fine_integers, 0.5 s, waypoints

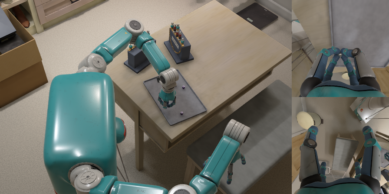R 528 -178 301, 0 0 -100, 0 100 0, 126, tips 0 -73 123, 72 0 123, 0 72 123, -72 0 123. L 380 295 51, 0 -1 -100, 38 92 -1, 8, tips 0 11 123, 11 0 123, 0 -11 123, -10 0 123. Base. Camera 173 -791 1514, 6 61 -79, 100 -8 1
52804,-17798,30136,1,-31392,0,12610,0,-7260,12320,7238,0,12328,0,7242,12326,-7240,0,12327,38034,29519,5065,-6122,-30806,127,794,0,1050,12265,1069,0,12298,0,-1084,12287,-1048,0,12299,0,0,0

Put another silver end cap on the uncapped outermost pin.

52772,-17789,30148,1,-31404,0,12610,0,-7253,12323,7235,0,12329,0,7235,12329,-7235,0,12329,31864,42263,15334,-4047,-31190,92,0,0,235,11783,-282,0,11529,0,230,11555,336,0,11516,17,3,-3
